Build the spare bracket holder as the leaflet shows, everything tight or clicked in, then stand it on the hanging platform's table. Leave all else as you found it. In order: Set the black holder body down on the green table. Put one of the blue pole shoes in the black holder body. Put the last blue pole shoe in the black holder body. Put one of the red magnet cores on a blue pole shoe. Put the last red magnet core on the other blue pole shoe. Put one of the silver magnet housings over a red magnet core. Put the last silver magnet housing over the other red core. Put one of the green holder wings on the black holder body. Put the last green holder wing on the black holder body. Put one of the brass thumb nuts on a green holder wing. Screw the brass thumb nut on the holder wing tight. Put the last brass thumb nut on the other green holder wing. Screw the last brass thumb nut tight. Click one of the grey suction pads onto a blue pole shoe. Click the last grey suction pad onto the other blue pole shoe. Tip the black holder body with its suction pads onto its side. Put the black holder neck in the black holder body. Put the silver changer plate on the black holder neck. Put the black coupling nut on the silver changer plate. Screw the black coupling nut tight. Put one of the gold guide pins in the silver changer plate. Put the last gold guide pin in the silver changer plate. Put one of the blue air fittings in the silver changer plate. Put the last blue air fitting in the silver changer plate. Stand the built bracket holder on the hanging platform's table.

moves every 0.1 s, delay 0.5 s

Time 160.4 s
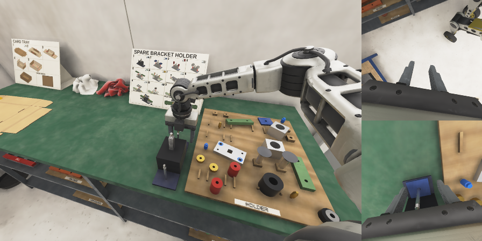C540 R508604348500600500597500476072e570528322 L376573249500600500569500428036e380530178 E480540

R556492519500499499500e527501483
R557493518500499499500e523501484
R557492518500499500500
R557492518500499500500
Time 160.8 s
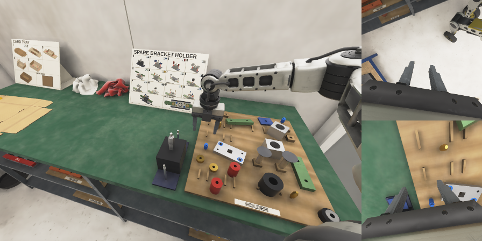C540 R530601355499600500598501478072e587526315 L376573249500600500569500428036e380530178 E480540

R557492519500498499500
R556492519
R556492518500499500500
R556492518500499500500
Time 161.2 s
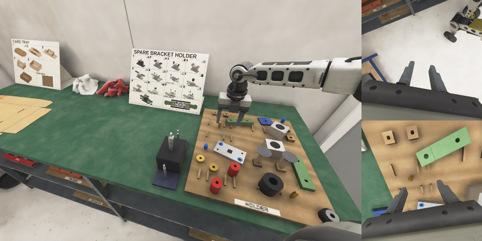C540 R556597363499600500598501480072e599527307 L376572249500600500569500428036e380530178 E480540

R556493517500499499500
R546499515
R532509511501499499500
R518517507
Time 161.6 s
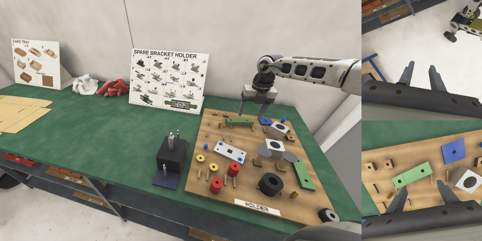C540 R581593372499600500598501482072e603528304 L376572249500600500569500428036e380530178 E480540

R506520503
R500516501
R500508500500500500500
hold
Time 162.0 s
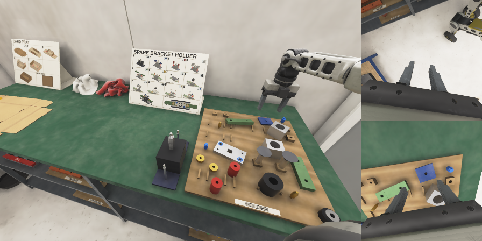C540 R602595378500600500599500483072e600530306 L376572249500600500569500428036e380530178 E480540

hold
hold
R499507500500496500500
R498514499500492500500
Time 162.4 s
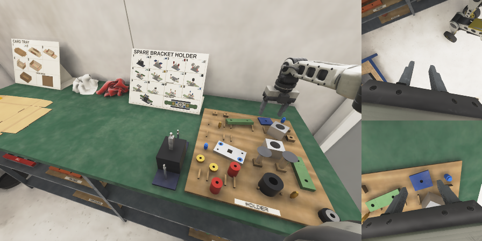C540 R603600379500600500599500484072e599532308 L376572249500600500569500428036e380530178 E480540

R498518499500493500500
R499517499500496500500e497503503
R500515500500498500500
R500512500
R500508500
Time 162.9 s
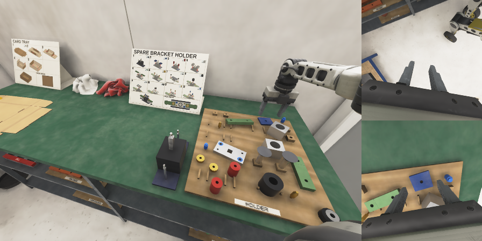C540 R602602379500600500599500488072e598534308 L376572249500600500569500428036e380530178 E480540

hold
hold
hold
R501500500500500500460
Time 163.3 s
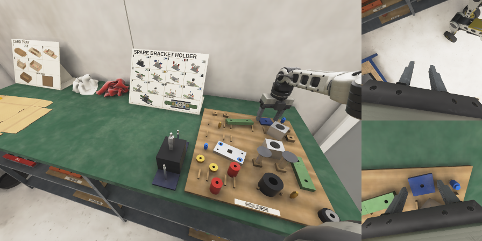C540 R602610378500600500600500493072e597536309 L376573249500600500569500428036e380530178 E480540

R501500500500500500460
R500500500500500500460
R500500500500500500490
R500495500500500500490
R500486500500500500490
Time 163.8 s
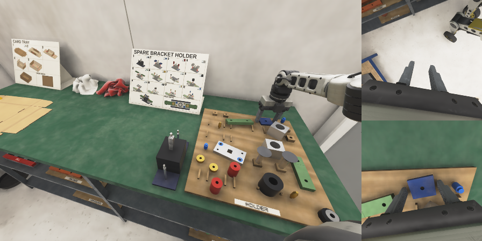C540 R602611378500600500600500493063e597536309 L376573249500600500569500428036e380530178 E480540

R500475500
R500465499
R500465499
R499474500
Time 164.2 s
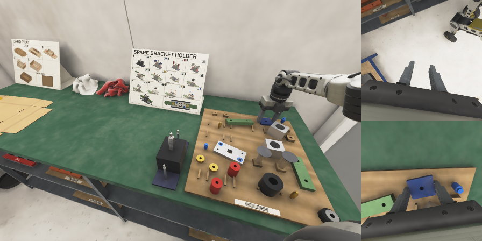C540 R602610378500600500600500493058e597536309 L376573249500600500569500428036e380530178 E480540

R499485500
hold
R500498500
hold
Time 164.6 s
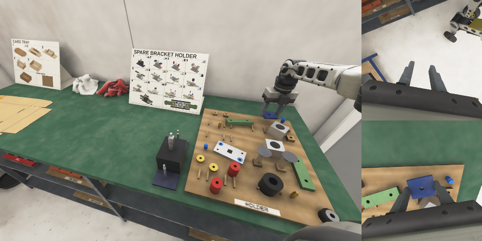C540 R602597378500600500600500493058e600531307 L376573249500600500569500428036e380530178 E480540

hold
B500500496
B500500484
R501500500 B500500467
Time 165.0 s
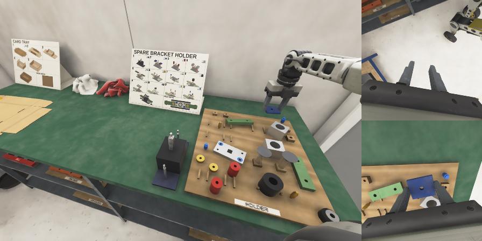C540 R602593378500600500600500493058e600529307 L376573249500600500569500428036e380530178 E480540

R502500499 L501500501 B500500452
R502500499 B500500441
L500500501 B500500436
B500500436
R500499500 B500500441
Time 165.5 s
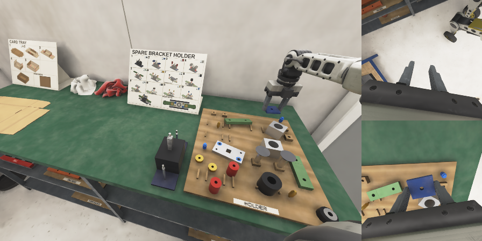C540 R602593378500600500600500493058e600529307 L376573249500600500569500428036e381530178 E480540

B500500450
B500500464
R499499500 L500500499 B500500481
R498499501
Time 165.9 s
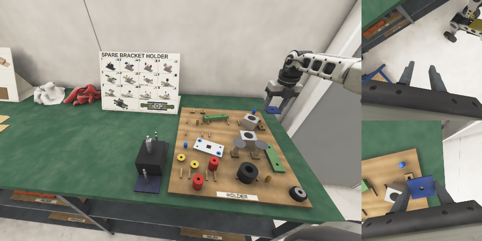C540 R602593378500600500600500493058e602529304 L376573250500600500569500428036e379530182 E480540

R498499501 L499500498
L499500499
L500500500
R500500500
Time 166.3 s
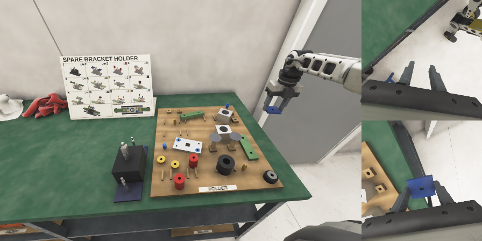C540 R602593378500600500600500493058e600529306 L376573249500600500569500428036e380530179 E480540

hold
hold
R490498494500493500500
R478496488500485500500
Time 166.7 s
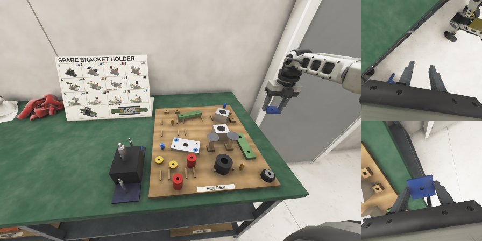C540 R602593378500600500600500493058e600529307 L376573249500600500569500428036e380530178 E480540

R465493482500478500500
R456492477500472500500
R451491474500468500500
R448491473499466501500
R447491473499466501500
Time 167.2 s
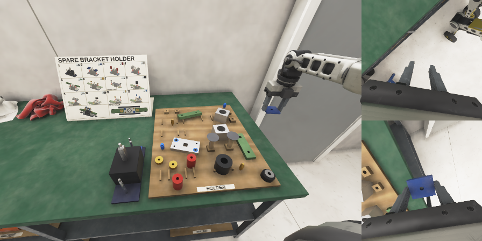C540 R597593376500600500600500505058e602529304 L376573249500600500569500428036e380530178 E480540

R447491473499466500500
R447491473500466500500e494494506
R447491473500465501500e490490509
R448491473499465501500
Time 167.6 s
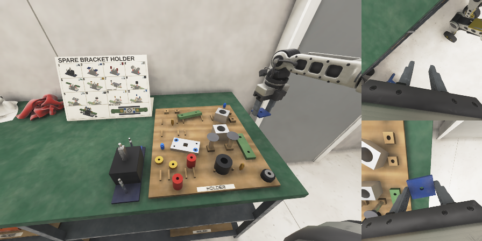C540 R576589365500600500587500550058e607528300 L376573249500600500569500428036e380530178 E480540

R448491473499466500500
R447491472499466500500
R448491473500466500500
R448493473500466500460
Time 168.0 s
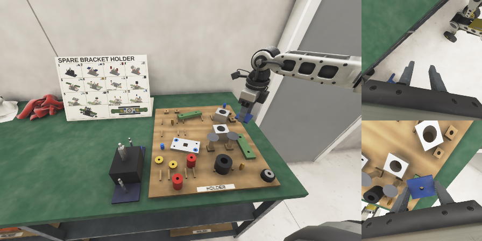C540 R556586354500600501556499583058e605525302 L376573249500600500569500428036e380531178 E480540

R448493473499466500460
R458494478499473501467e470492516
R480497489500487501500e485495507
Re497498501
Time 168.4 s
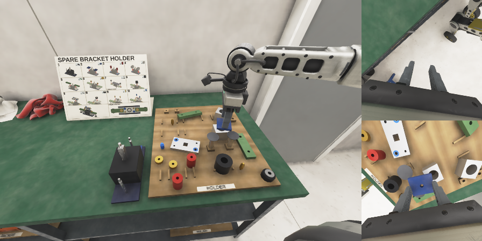C540 R533581342500600500506500600048e595521309 L376572249500600500569500428036e380530178 E480540

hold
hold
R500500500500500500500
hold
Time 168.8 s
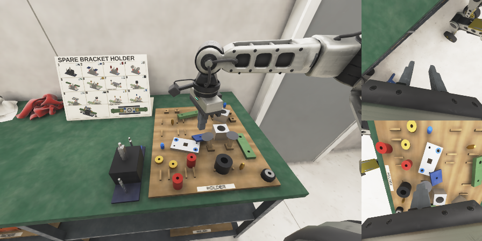C540 R514579332501600500463500593000e584519316 L377573249500600500569500428036e381530178 E480540

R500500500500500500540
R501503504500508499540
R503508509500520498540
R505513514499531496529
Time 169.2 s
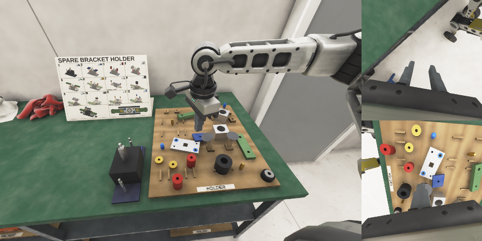C540 R514579332500600500462500593000e584519316 L376573249500600500569500428036e380530178 E480540

R506516518498539495500
R507517520498544495500
R507517520497545495500e490505505
R507517519496545496500e490505505
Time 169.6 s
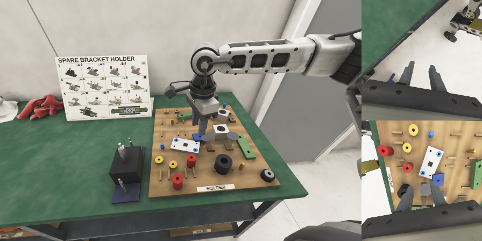C540 R514581333502600500476500597049e583519316 L376573249500600500569500428036e380530178 E480540

R506518519496545497500e492506504
R505518519496544498500
R504517519495544498500
R503514516495538499500
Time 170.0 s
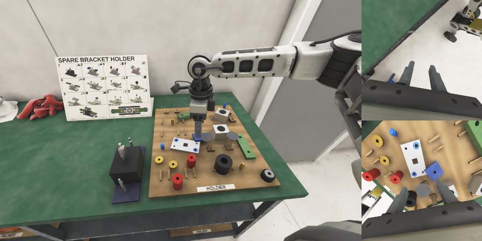C540 R517588342507599493539504592068e579522318 L376573249500600500569500428036e380530178 E480540

R502511512497528500500
R502506507499516500500
R501502503500506500500
hold
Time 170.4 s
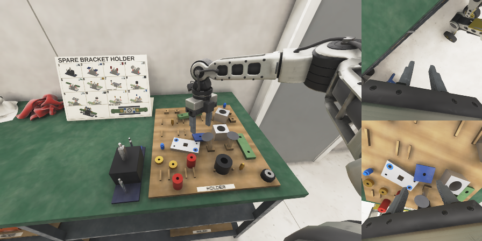C540 R520597351501598480592507539068e576526320 L376573249500600500569500428036e380530178 E480540

hold
R499507500500499500504
R498514500
R498518499
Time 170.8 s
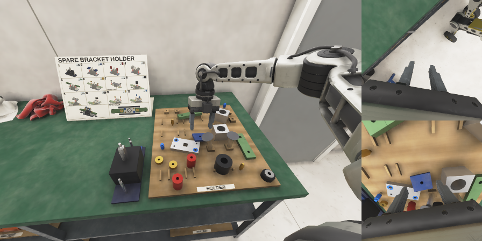C540 R520599354497598478598507519068e575528320 L376573249500600500569500428036e380530178 E480540

R499517499
R499515498
R499512497
R499507498
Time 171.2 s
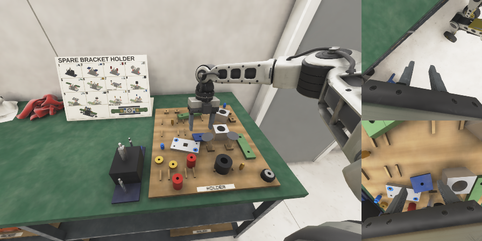C540 R519603354497598478598508520072e574529321 L376573249500600500569500428036e380530178 E480540

hold
hold
R500500500500500501460
R500500500500500501460
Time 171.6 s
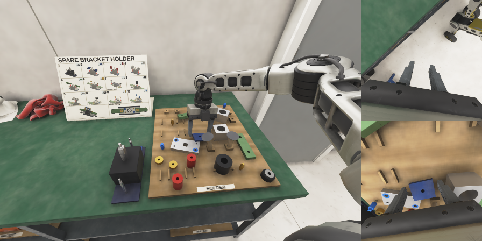C540 R519608353497598478598507520072e574532321 L376573249500600500569500428036e380530178 E480540

R500500500500500500460
R500500500500500499490
R500498500500500500490
R500489499500500500490
